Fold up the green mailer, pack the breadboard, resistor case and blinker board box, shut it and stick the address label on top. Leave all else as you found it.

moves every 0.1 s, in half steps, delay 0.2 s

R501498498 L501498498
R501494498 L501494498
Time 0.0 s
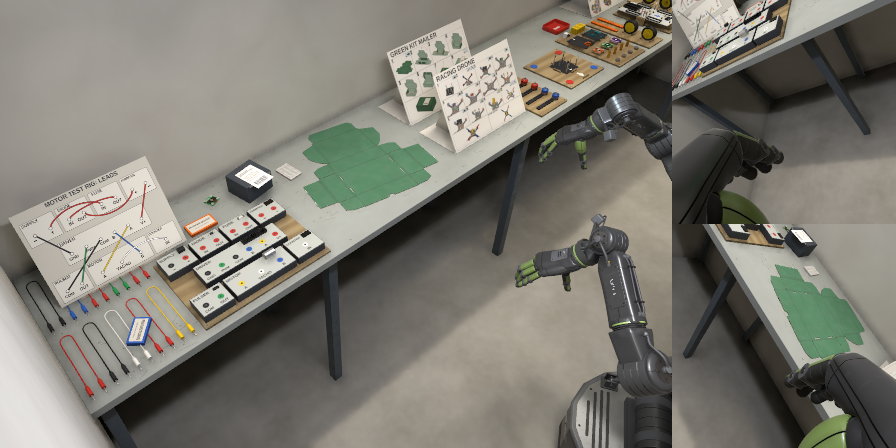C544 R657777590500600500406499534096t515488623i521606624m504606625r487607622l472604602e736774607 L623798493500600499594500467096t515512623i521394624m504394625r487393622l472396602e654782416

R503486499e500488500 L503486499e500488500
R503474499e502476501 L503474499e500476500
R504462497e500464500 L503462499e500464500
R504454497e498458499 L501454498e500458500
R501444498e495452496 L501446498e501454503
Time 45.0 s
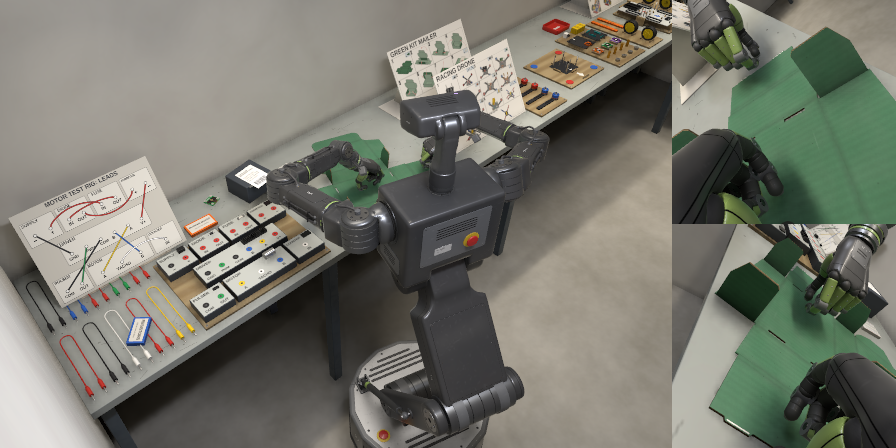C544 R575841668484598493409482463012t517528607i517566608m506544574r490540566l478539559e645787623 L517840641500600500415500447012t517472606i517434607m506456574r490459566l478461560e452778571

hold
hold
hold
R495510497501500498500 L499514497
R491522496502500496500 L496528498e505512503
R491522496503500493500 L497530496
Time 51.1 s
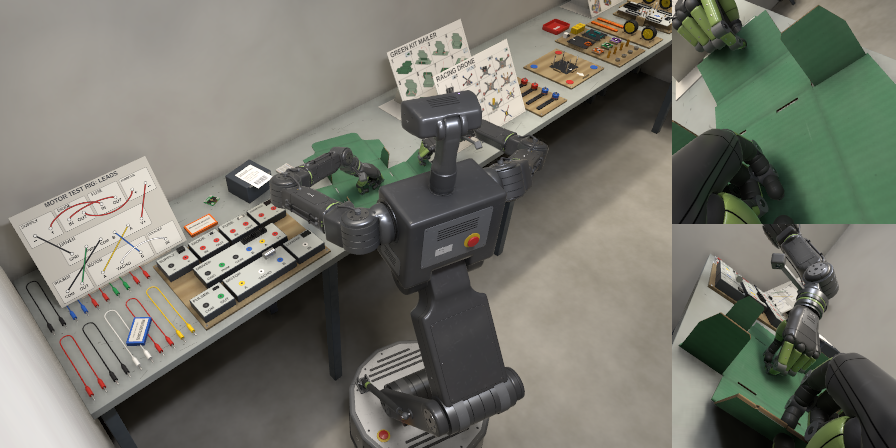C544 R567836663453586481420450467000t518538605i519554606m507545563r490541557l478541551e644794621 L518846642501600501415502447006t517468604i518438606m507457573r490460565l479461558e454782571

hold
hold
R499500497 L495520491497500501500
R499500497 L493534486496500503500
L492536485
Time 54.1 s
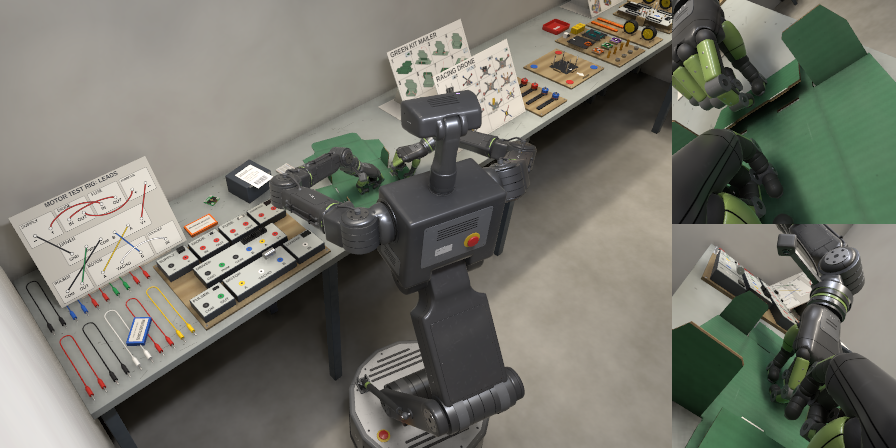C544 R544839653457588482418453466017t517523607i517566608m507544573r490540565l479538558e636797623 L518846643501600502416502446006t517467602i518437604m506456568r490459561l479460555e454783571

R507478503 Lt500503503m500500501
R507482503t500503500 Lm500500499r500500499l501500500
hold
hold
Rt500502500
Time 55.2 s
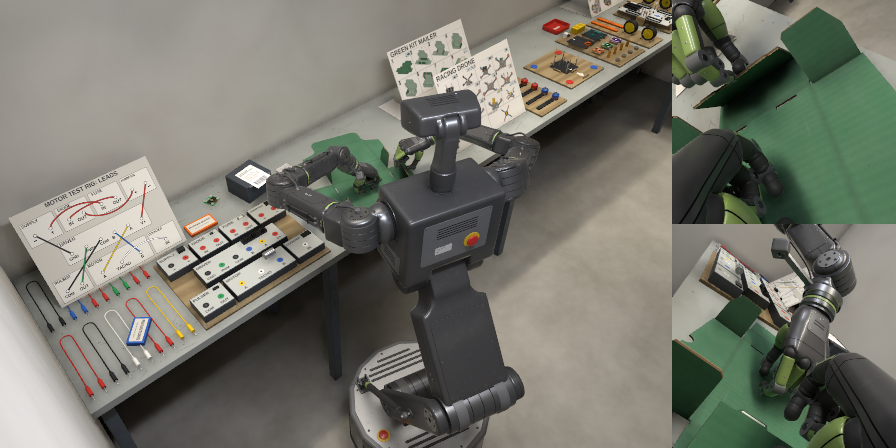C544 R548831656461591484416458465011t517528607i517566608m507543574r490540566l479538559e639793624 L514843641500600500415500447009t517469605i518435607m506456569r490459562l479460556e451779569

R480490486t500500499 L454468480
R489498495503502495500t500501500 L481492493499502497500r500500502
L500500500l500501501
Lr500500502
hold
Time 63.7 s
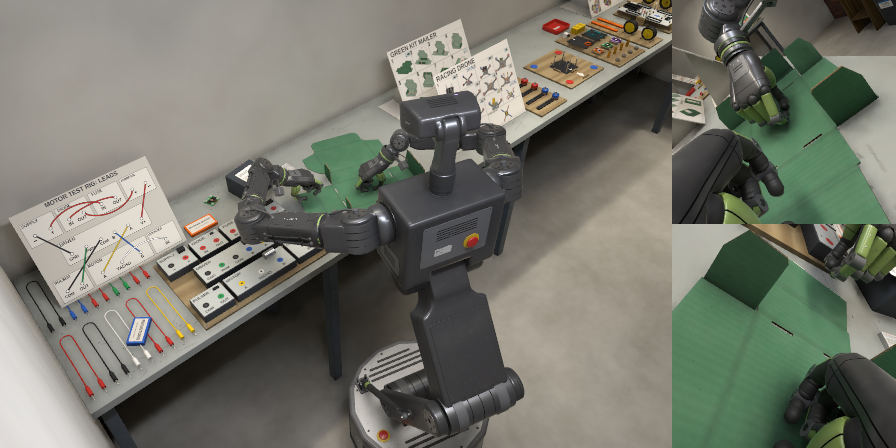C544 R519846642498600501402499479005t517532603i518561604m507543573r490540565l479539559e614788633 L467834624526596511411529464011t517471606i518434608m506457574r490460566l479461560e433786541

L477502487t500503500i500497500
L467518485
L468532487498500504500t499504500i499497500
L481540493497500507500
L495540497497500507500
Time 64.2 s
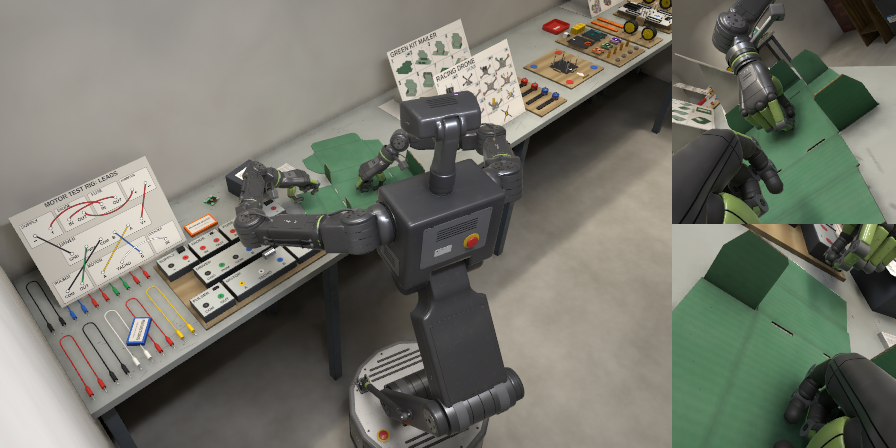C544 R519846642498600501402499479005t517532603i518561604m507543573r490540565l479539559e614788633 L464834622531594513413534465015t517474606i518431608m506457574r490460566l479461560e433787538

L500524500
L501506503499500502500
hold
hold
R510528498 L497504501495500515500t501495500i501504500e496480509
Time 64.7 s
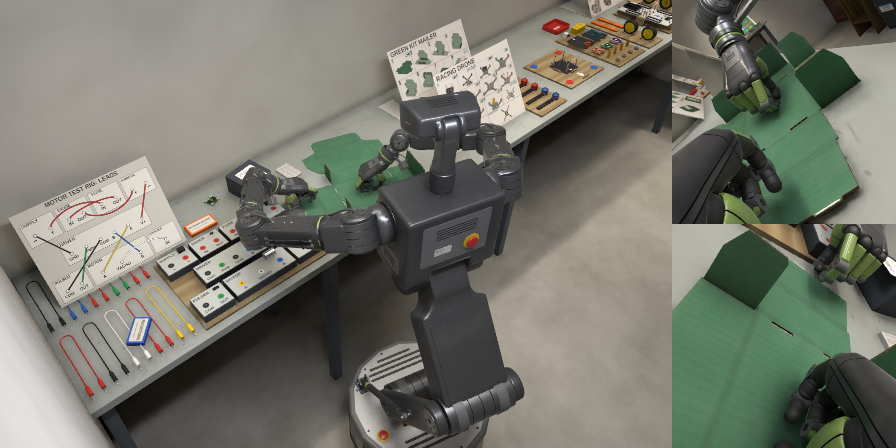C544 R519846642498600501402499479005t517532603i518561604m507543573r490540565l479539559e614788633 L462841621528595511411530464018t517476606i517430608m506457574r490460566l479461560e434789539

R510524498 L493510501489500528500t501497500i501503499m500500499r500500499
R510528498 L496510503492500521500t501496500i501504500m500499500r500501500
R510534498 L505510503t500498499i500503499m500500499r500500499l500500499
L507506503t500499500i500501500m500500501r500500501l501500500
L509502504t500498499i500503499m500500499r500499499l500500499
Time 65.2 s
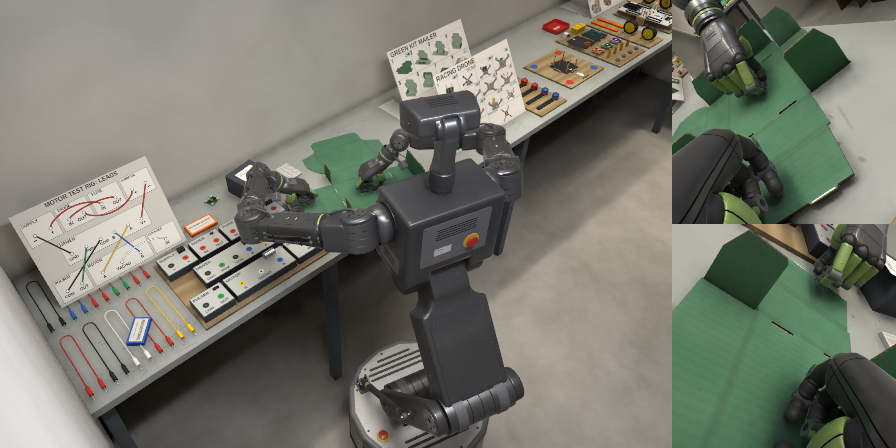C544 R519846642499600501402499479005t517532603i518561604m507543573r490540565l479539559e614788633 L460843621515599506408516463013t517473606i518434607m506456574r490460566l479461560e433786540

L508500506t500501501i500500501m500500501r500500501l500500501
L509498504t500497499i500504499m500500499r500500499l500500499
L507496503t500501501i500499501m500500501r500500501l500500501
L507492503
L509486504502500496500
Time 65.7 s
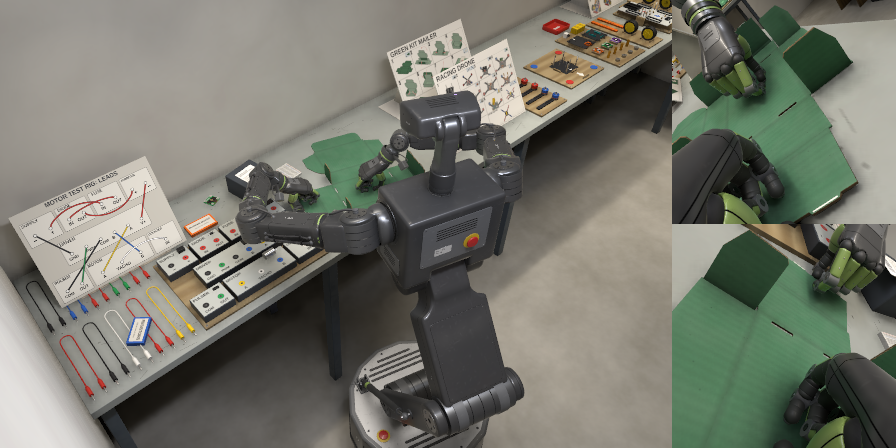C544 R519846642498600501402499479005t517532603i518561604m507543573r490540565l479539559e614788633 L463844622515599506408516463010t517471606i518437607m506457574r490460566l479461559e434786541

L509480504503500493500
L511474505502500490500
L513472506502500490500
L516470508502500490500t500498499
L520470509504500486500
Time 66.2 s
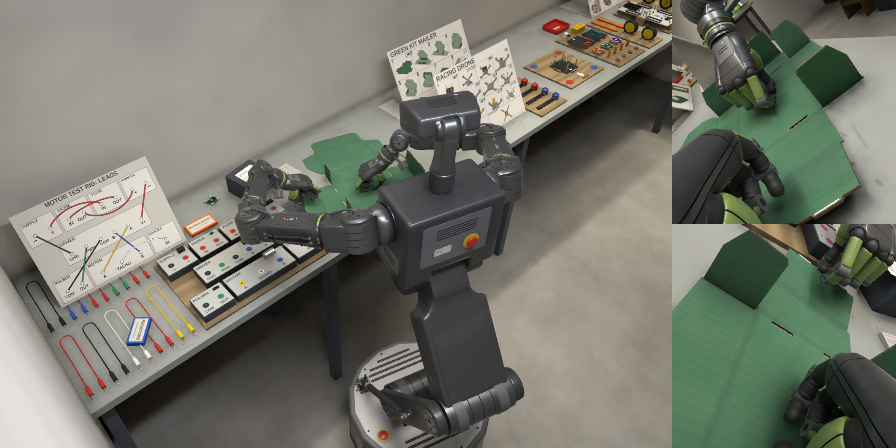C544 R519846642499600501402499479005t517532603i519561604m507543573r490540565l479539559e614788633 L464839623520598508409521463012t517473607i518435608m506456574r490460566l478461560e434786541

L522472510507502486500
L523478508507502486500
L517488506503500488500t499498499
hold
L507502503t500498499
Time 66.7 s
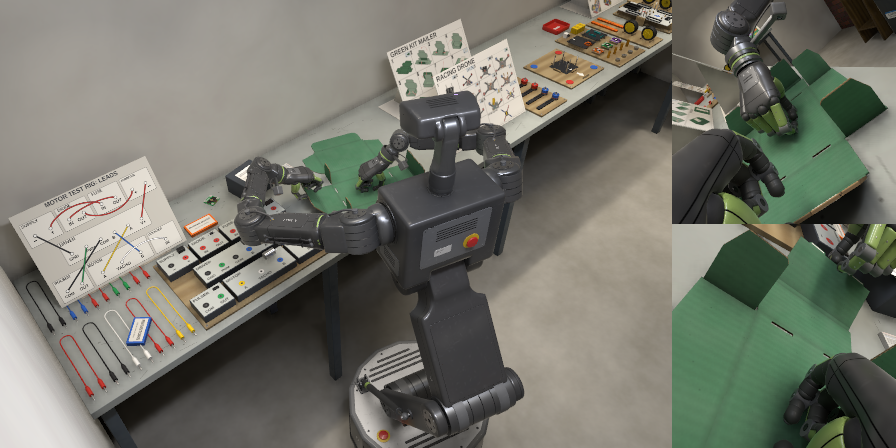C544 R519846642499600501402499479005t517532603i519561604m507543573r490540565l479539559e614788633 L468832625531594513412533465012t518473607i518435608m506456574r490460566l478461560e433787540

hold
Lt500498500
hold
hold
L511496505502500496500
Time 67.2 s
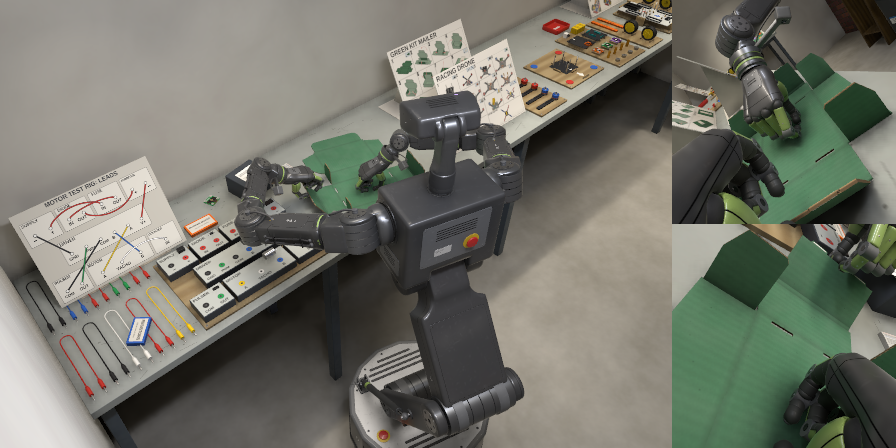C544 R519846642499600501402499479005t517532603i519561604m507543573r490540565l479539559e614788633 L468831625532594513413535465011t518471606i518435608m506456574r490460566l478461560e434787540

L517492506503500495500
L515494505
L505500503t500500501i500499500
L487506494499500502500t500501501e495492496
L469514485497500505500t499503502i499497500
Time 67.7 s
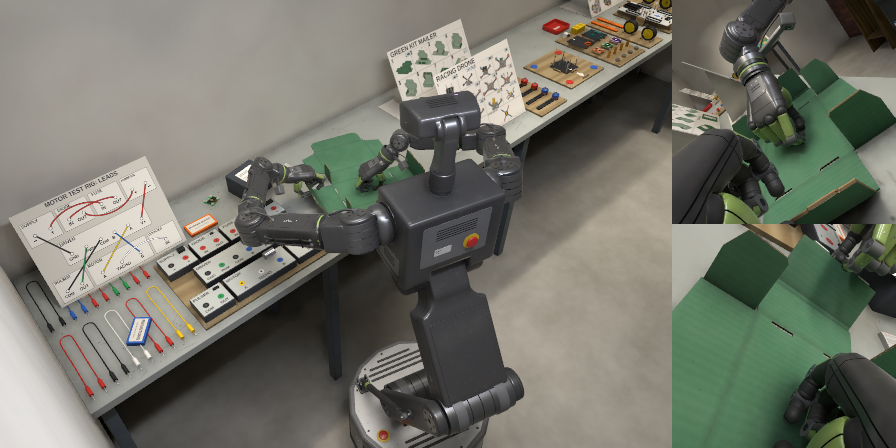C544 R519846642499600501402499479005t517532603i519561604m507543573r490540565l479539559e614788633 L470830625534593514414537465011t517471606i518435608m506456574r490460566l478461560e434787540

L464524483497500505500t500504501
L467534486497500505500t500505501i499496500
L479542492497500507500t500503499
L494542499497502507500t500501499
L502526501
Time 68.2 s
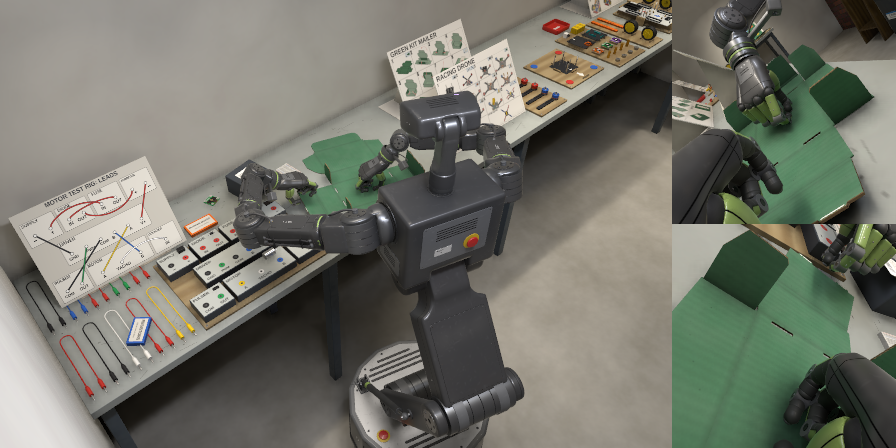C544 R519846642498600501402499479005t517532603i519561604m507543573r490540565l479539559e614788633 L462836622530595513412533464018t517476608i517431608m506456574r490460566l478461560e433787538

L502508501499500502500
hold
hold
R510528498 L506504501501500498500
R510524498 L513510502502500496500t500499500i500501500
R510528498 L518508500502500496500t500497499i500503499m500500499r500500499l501500499
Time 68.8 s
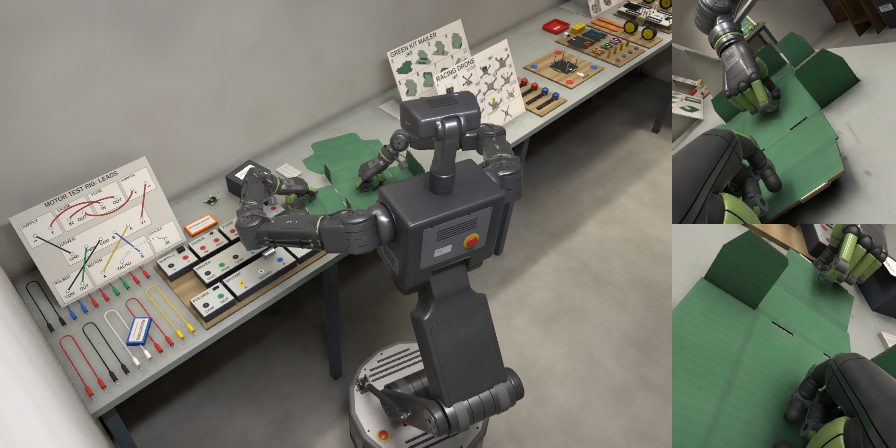C544 R519846642498600501402499479005t517532603i518561604m507543573r490540565l479539559e614788633 L462841621528595511411530465018t517476607i517430608m506456574r490460566l478461560e434789539

R510534498 L520502500503500495500t501497500i501504500m499500500
L520494500503500488500t501496499i501504499m500500499
L517488501506500483500t501497500i501504500m500500501
L508486502504500486500i500503500r500500501
L501484503503500493500t500498501i500504501
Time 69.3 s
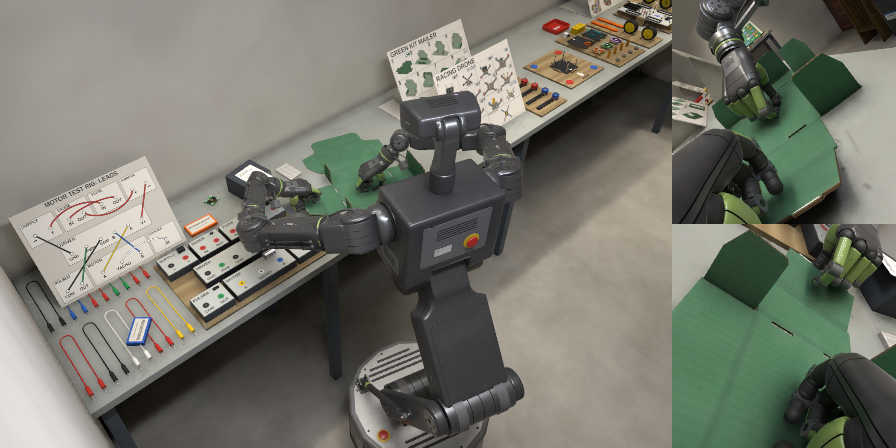C544 R519846642498600501402499479005t517532603i518561604m507543573r490540565l479539559e614788633 L466842621533593514413536465014t517473606i518433608m506456574r490460566l479461559e434792538

L505482504504500491500t500498500i500504500
L508480506504500486500t500497500i501505500e501500498
L508482506503500488500t500501499i500501499e500498500
L507486503503500493500t500498499i500502499m500500498r500500499
L505490503t500494497i501505497m500500497r500500497l500500498
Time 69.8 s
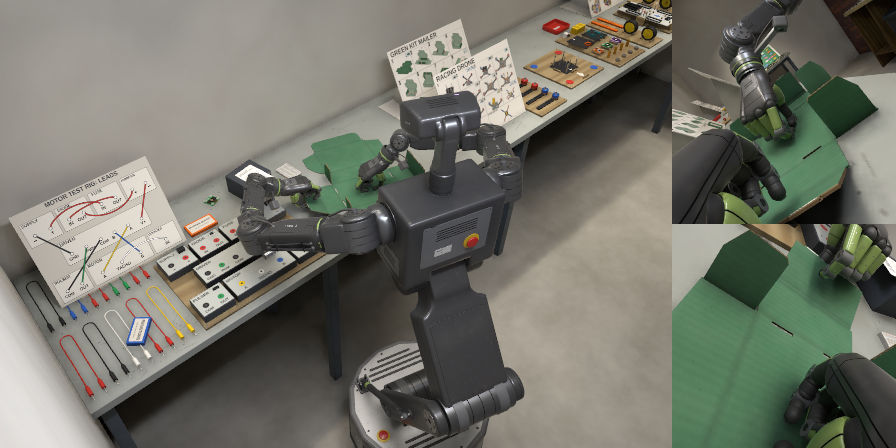C544 R519846642498600501402499479005t517532603i518561604m507543573r490540565l479539559e614788633 L468837622544588518418547467008t518470607i518439608m506457575r490460566l479461559e434793537

L504492502t501489495i502509495m500500497l500500497
Lt501490495i502509495m500500497r500500497l501500497
L503496504t501490497i501508497m500500497r500500497l501499497
L511488505m500500497r500500497
L518478509t501492497i501506499m500500497r500500497l500500498
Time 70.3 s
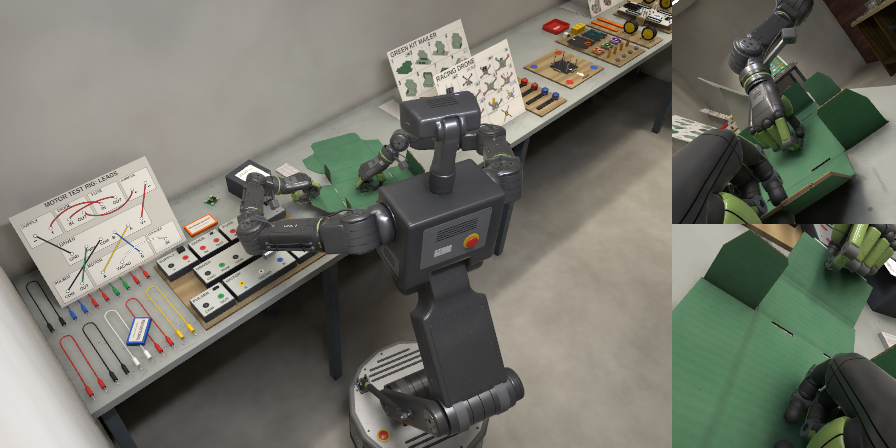C544 R519846642498600501402499479005t517532603i518561604m507543573r490540565l479539559e614788633 L469835622546586519420550468000t518464603i520447603m506456571r490460563l479461557e434793537

L524478511t501490496i501507498m500500497r500500497l500500498
R511534496 L527482513t501489495m500500497l500500498
L529488514t501488494m500500497r500499497l500499498
L532494513t501490495i501503498r500499498
L530504512497500507500t500497499i500502499m500500501r500500501l500500501
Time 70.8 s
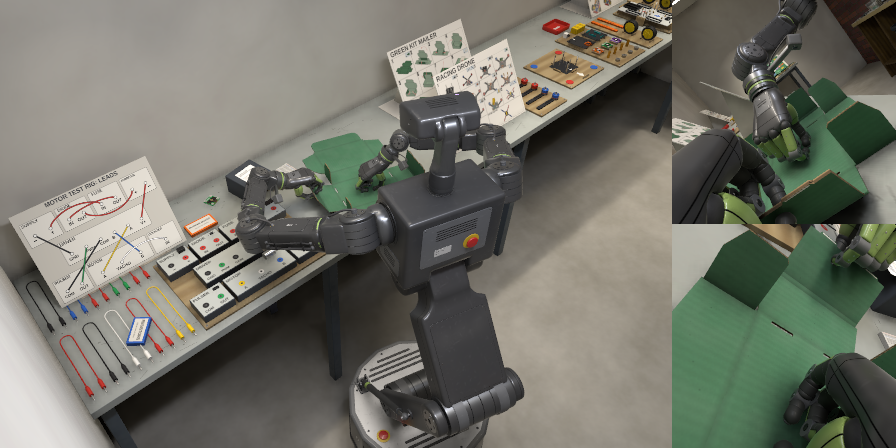C544 R519846642499600501402499479005t517532603i519561604m507543573r490540565l479539559e614788633 L473830624546587519420550468000t518465606i520450605m506455568r491460559l479460553e434791538

L529510514493500514500t500502501i500501499m500500502
L527516513491500520500t500504500i500500498
L527518513492500521500t500501500i500502498
L534512516t500503500i500500498e507490523
L539508516501500498500t500507501i499492499m500500501r500500501l500500501e508500519
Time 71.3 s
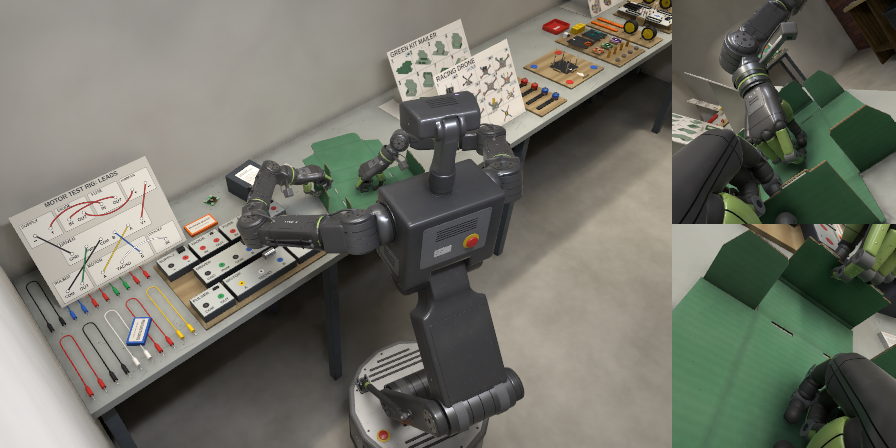C544 R519846642498600501402499479005t517532603i519561604m507543573r490540565l479539559e614788633 L479832627538591515415541466000t518466605i519446607m506455568r491460559l479460553e435790541

L536508517504500486500t499509502i499490499m500500502r500500503l500501502
L533512514507500481500t499509503i499489499r500500504l501502503
L528516511507500486500i499492500m500500502r500500504
L522520510503500493500t499503501i500498501m500500502r499500503l500500502
L518520509t499501501i500501501m500502504l500500502
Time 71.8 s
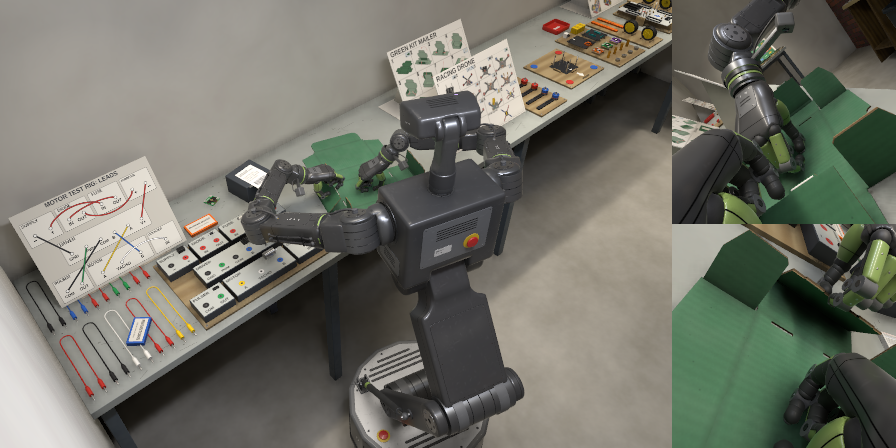C544 R519846642498600501402499479005t517532603i518561604m507543573r490540565l479539559e614788633 L488834630541590516417544466015t518475606i518436606m506455570r491460562l479461555e437792545

L515518505r500500502
Lt499499500
L502502501t500498500r500500501l500499501
L496488500
L490478498t500498500l500499501
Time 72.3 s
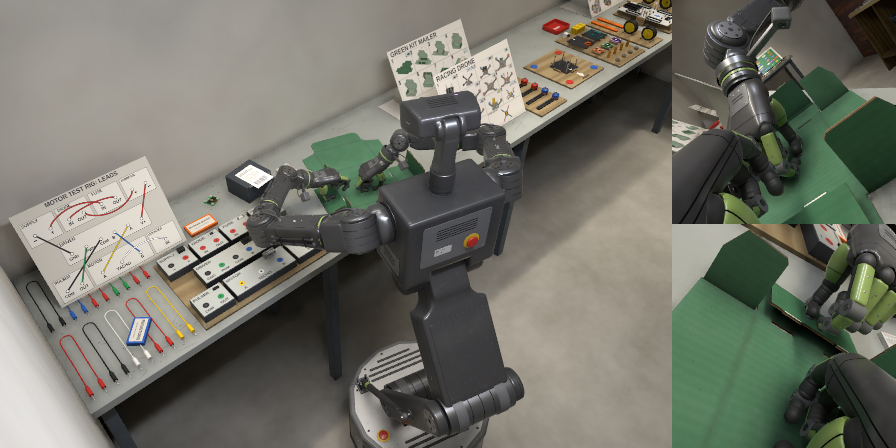C544 R519846642498600501402499479005t517532603i518561604m507543573r490540565l479539559e614788633 L492838632543588518418547467018t516478607i518434607m506457574r490460566l479462558e439796547

L492482498t500498499
hold
hold
Lt501499500
hold
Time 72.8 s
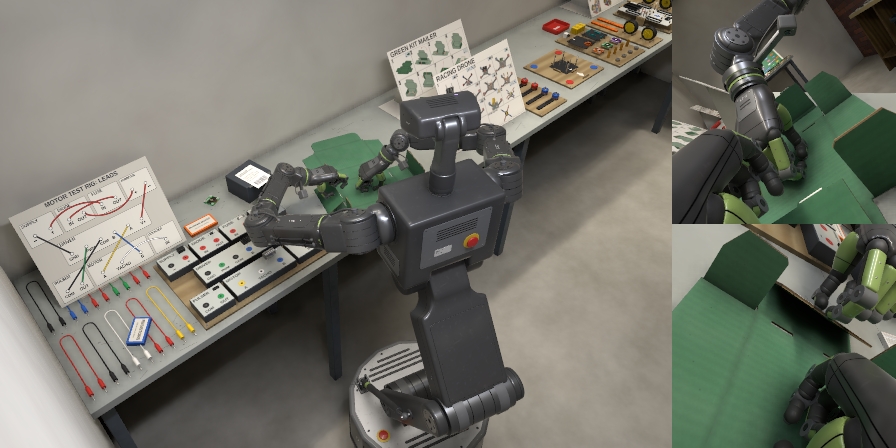C544 R519846642498600501402499479005t517532603i518561604m507543573r490540565l479539559e614788633 L491835631543588518418547467015t517475606i518434607m506457574r490460566l479461559e438794546

hold
hold
L502502501
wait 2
Lt500501501
hold
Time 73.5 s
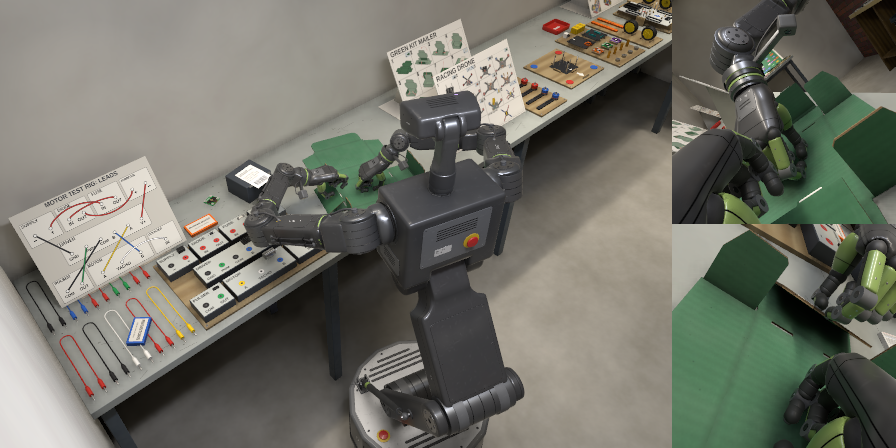C544 R519846642498600501402499479005t517532603i518561604m507543573r490540565l479539559e614788633 L491835631543588518418547467013t517473606i518434607m506457574r490460566l479461559e438794546

L494484499498500504500
L479454497496500509500
L480440491496500518500t500498500i500501500e478448490
L496450476497498525500t500495499i500504499m500500498r500499498l500500499e475440484
L513466462500498529500i500503499r500500498
L529482454503498530500t500499499i500501500m500500499r500500499
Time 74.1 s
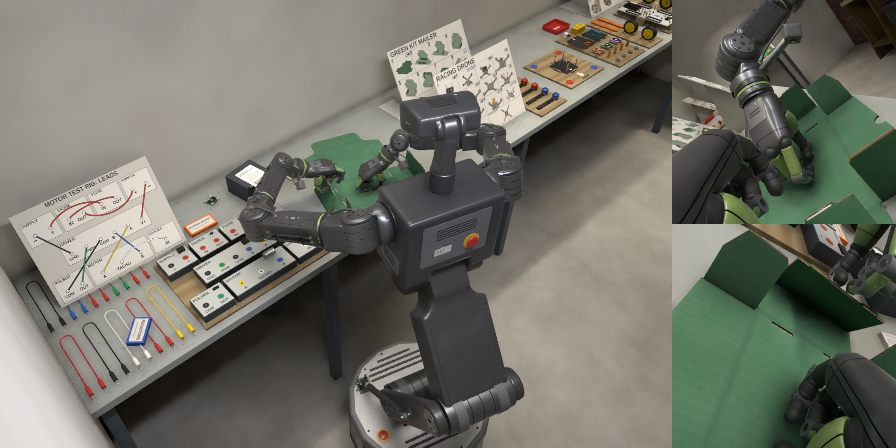C544 R519846642498600501402499479005t517532603i518561604m507543573r490540565l479539559e614788633 L487827629534593516414538466013t517474607i518434607m506457574r490460566l479461559e436788545

L540494448507498532500t500503500i499496501m500500502r500500501l501500501
L545500446507496532500
L546500444507496532500t500504501i499495501
L546500444507498532500e496460498
L536500457507498523500e500466504
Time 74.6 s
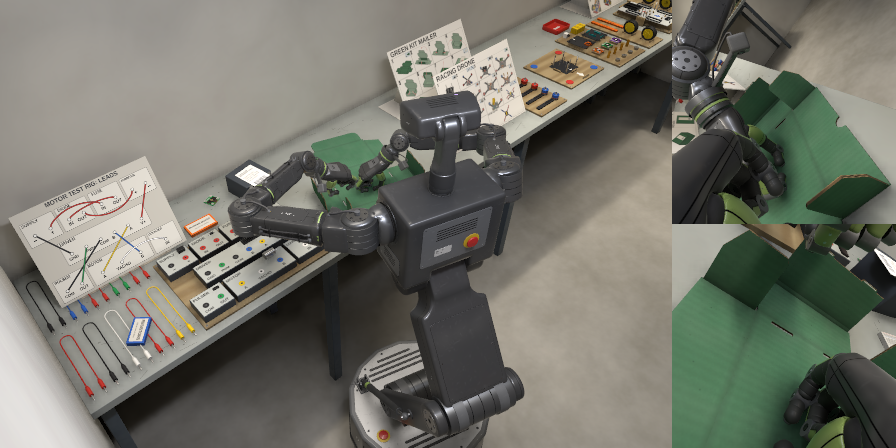C544 R519846642498600501402499479005t517532603i518561604m507543573r490540565l479539559e614788633 L495824616505598520408512464013t517473606i517433608m506457574r490460566l479461559e430776538

L517500482504498511500t500501500e499484502
hold
hold
hold
L502500501
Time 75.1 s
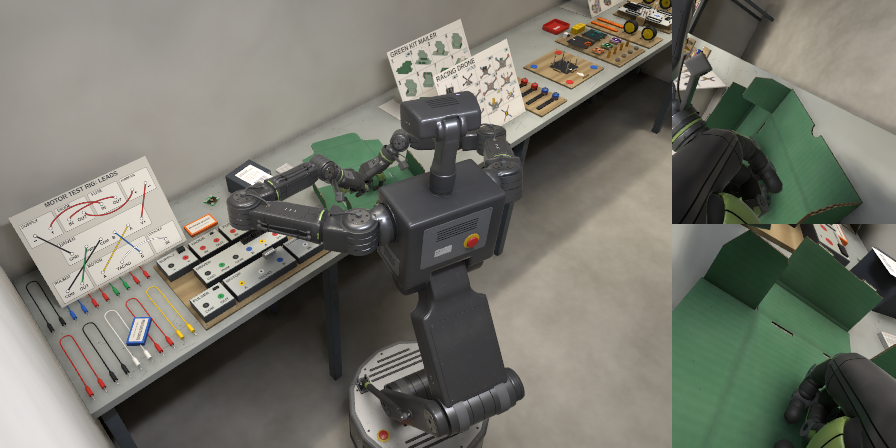C544 R519846642498600501402498479005t517532603i518561604m507543573r490540565l479539559e614788633 L500824609490597524407500462017t517475607i517431608m506457574r490460566l479461560e430769537

L500504500
R510526498 L497524501
R510522498 L493544501t500499500i500501500
R508526497 L495546502t500497499i501504498m500500499l500500499
R508534497 L498538499t500496500i500504500m500499500l500501500
R508540497 L503524499t500497499i500504499m500500499l500500499
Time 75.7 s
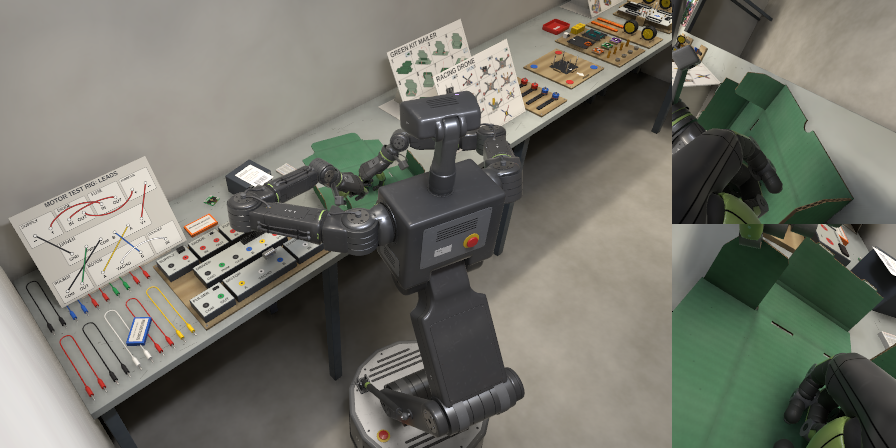C544 R519846642499600500402499479005t517533603i518562604m507543573r490540565l479539559e614788633 L499830609490597524407500462017t517475607i517431608m506457574r490460566l479461560e430772537

R510544498 L502512501t500498500i500501500m500500501l500500501
L499506502t500498499i500504499m500500499l500499500
Lt500500501i500500501m500500501l500500501
Lt500498499i500504499m500500499r500500499l500500499
Lt500498501i500501501m500500501r500500501l501500500
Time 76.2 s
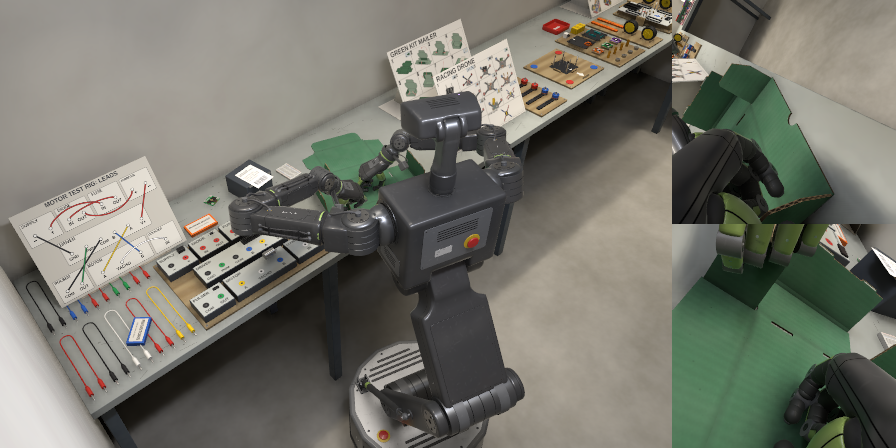C544 R519846642498600501402498479005t517532603i519561604m507543573r490540565l479539559e614788633 L499836609490597524407500462010t517471606i518435607m506457574r490460566l479461560e430775537

Lt501498499i501503499m499500500r500501500
Lt500499501i500500501m500500501r500500501
Lt501497499i501504499m500500499r500500499l500500499
Lt500497501i500503501m500500501r500499500l500500501
Lt500497499i500503499m500500499r500500499l500500499
Lt500498500i500501500m500500501r500500501l500500501
Lt500497498i500504498m500500499r500500499l500500499
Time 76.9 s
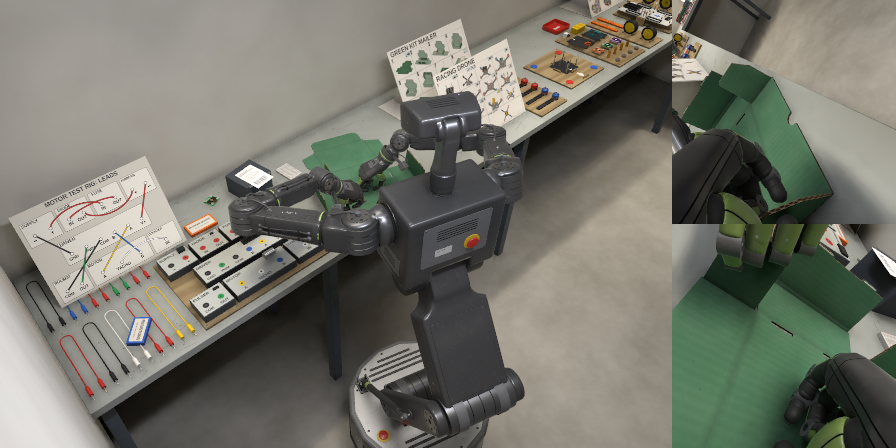C544 R519846642498600501402498479005t517532603i519561603m507543573r490540565l479539559e614788633 L499836609490597524407500462003t518466606i518441608m506457574r490460566l479461559e430775537

Lt500495497i501507497m500500497r500500497l500500497
Lt501491495i502509495l501500497
Lt501491496i502508496m500500497r500500497
Lt501490495i501507497m500500497r500500497l501499498
Lt501490495m500500497l500500498
Lt501489495i501507497m500500497r500500497l500500498
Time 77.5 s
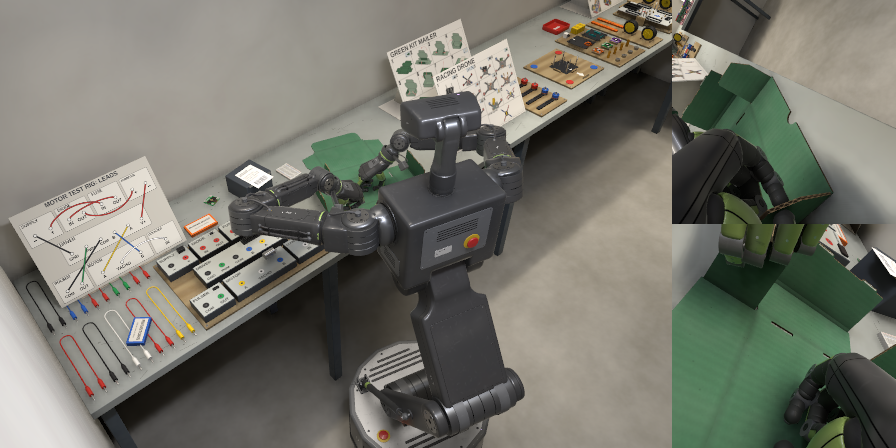C544 R519846642498600501402498479005t517532602i519561603m507543573r490540565l479539559e614788633 L499836609490597524407500462000t518463605i520447604m506456572r490460563l479461557e430775537

L500500504m500500497r500500497l500500498
L505498509m500500497l500499498
L508496515t501488494i501509495m500500497r500499497l500499498
L500492522m500500497l500499498
L491488529
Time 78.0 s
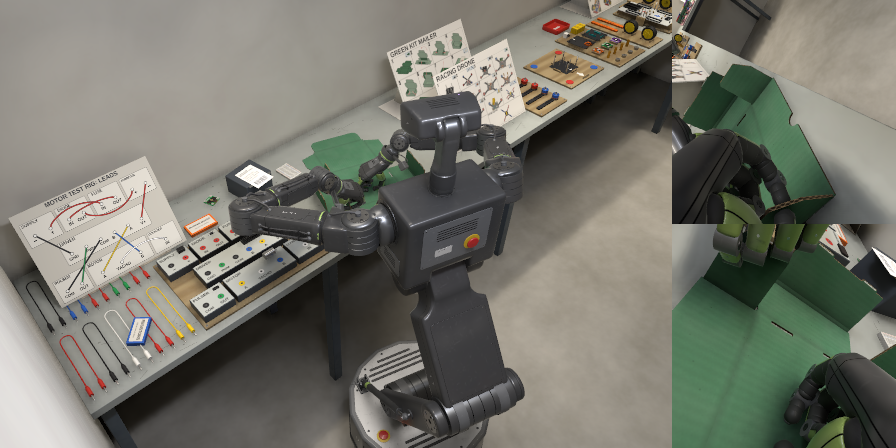C544 R519846642498600501402498479005t517532603i519561603m507543573r490540565l479539559e614788633 L500835609491597524407500462000t518462605i521447606m506455567r490460559l479460553e430775538

L485488537i502510494m500500497r499499499l500499499
L481492544
L479498550
L478504551r500498499
L479512550e512502526
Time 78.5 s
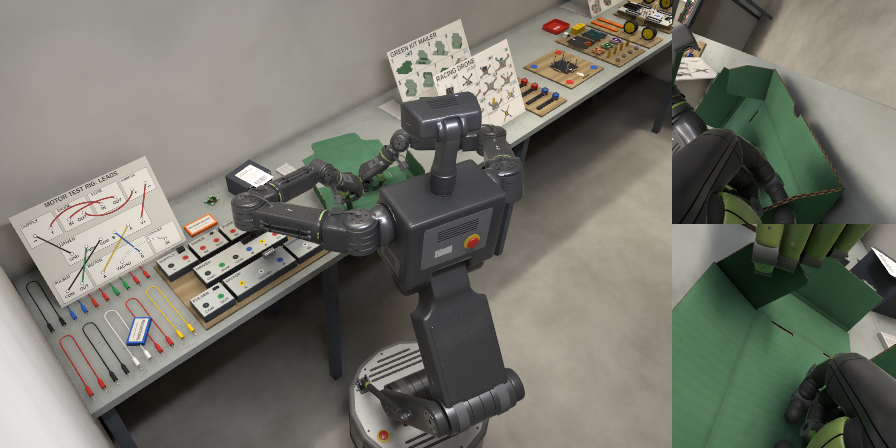C544 R519846642498600501402498479005t517532603i519561603m507543573r490540565l479539559e614788633 L499832615491597524407500463000t518461605i520447606m506455563r490459556l478458551e432774542

L480520548e511504523
L481526544
L484530539
L488530530
L490526522
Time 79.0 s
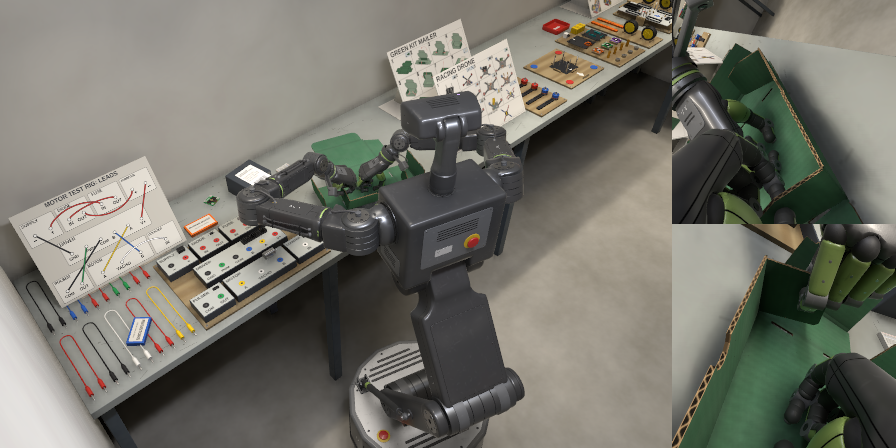C544 R519846642498600501402498479005t517532602i519561603m507543573r490540565l479539559e614788633 L494834627491597524407500463000t518461605i520447606m506455563r490457556l478458551e435775548

L493518514
L495508506
L500494496
L507480481t500492496i501508496
L512474470t500497498i500503498
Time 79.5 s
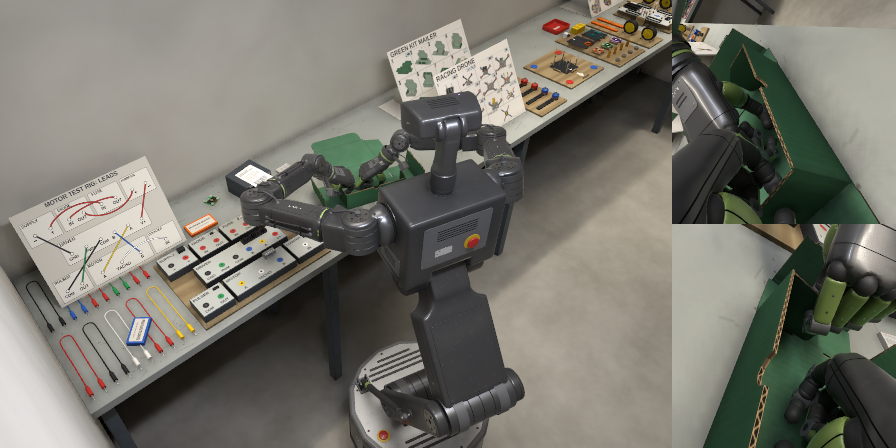C544 R519846642498600501402498479005t517532602i519561603m507543573r490540565l479539559e614788633 L493838630491597524407501463000t518462605i520447606m506455563r490457556l478458551e436778550

L512478466t500501500i500500499
L511486472t500503500i500497499
L509492480t500501500i501500500
L506496487t500502500i500498500
L503500495t500506501i499494501m500501502r500501502l500501501
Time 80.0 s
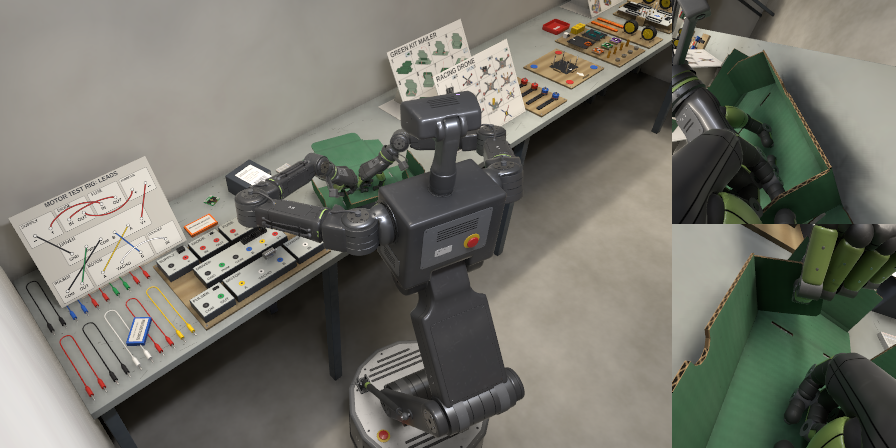C544 R519846642498600501402498479005t517532602i519561603m507543573r490540565l479539559e614788633 L496833623490597524407500462000t518463606i519446606m506455563r490457556l478458551e433774545

Li499492501m500501506r500502504l501502503
Lt500504500i499493501r500503505l501502506
Lm500500505r500501506l501502504
Li499498501m500500504l500500502
Lm500500505r500500504l500500502
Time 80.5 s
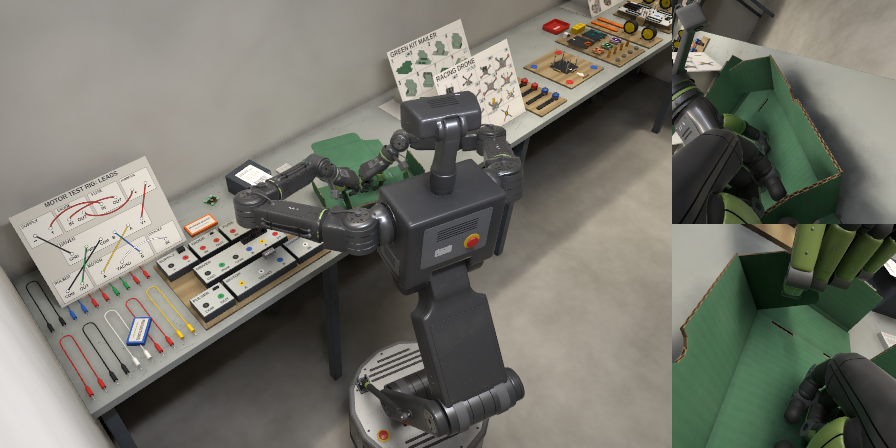C544 R519846642498600501402498479005t517532602i519561603m507543573r490540565l479539559e614788633 L497832621490597524407500462007t518469606i519439607m506456567r490459559l479460554e433774544

Lm500500506r500500502
Lm500500506r500500502l501501502
Lm500499506r500500502l500500502
Lt500502501i500499500m500500502
L501494503t499503501i499497500l500500501
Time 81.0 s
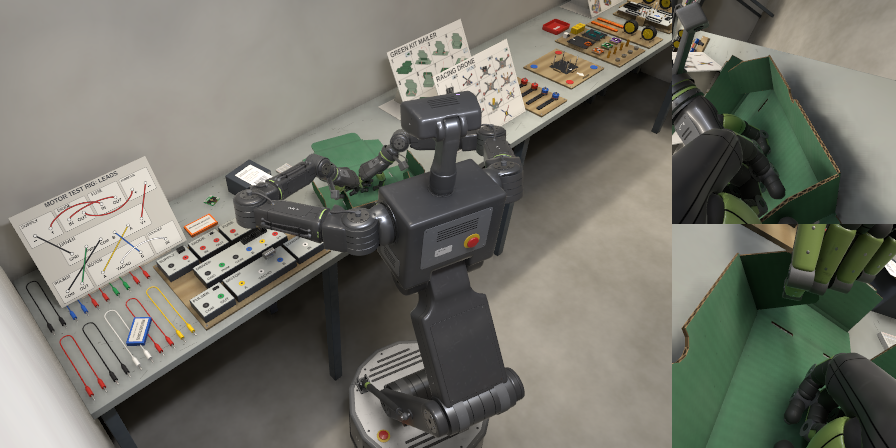C544 R519846642498600501402498479005t517532602i519561603m507543573r490540565l479539559e614788633 L496832620490597524407500462007t518469606i518437608m506457573r490459565l479461558e433774544

L503484504t500502501i500499500m500500499e499484502
L497470516502500501500t499505501i499495500m500500499
L487458536t500504500
L479464554504500502500
L472480569507500503500
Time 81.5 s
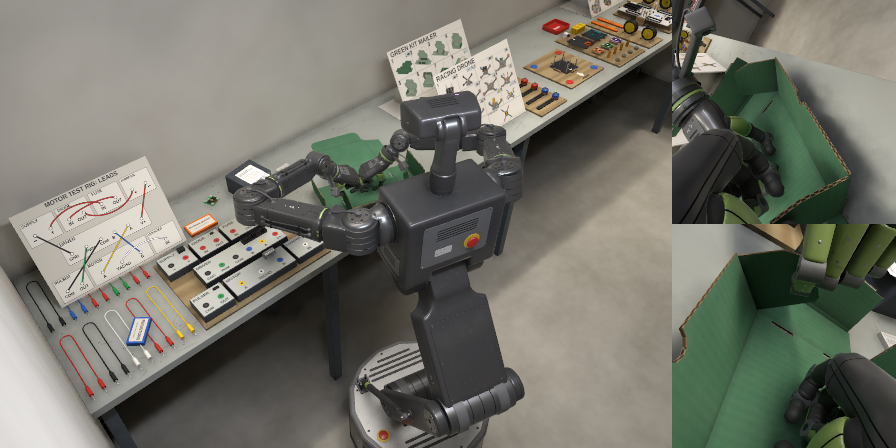C544 R519846642498600501402498479005t517532602i519561603m507543573r490540565l479539559e614788633 L496829622490596525407500462012t518472607i517434608m506456575r490459566l478461559e433772545

L468496578509500504500
L465504583509500504500
L464506585509500504500e524510538
L464506585512500503500e526508539
L464506585511500505500
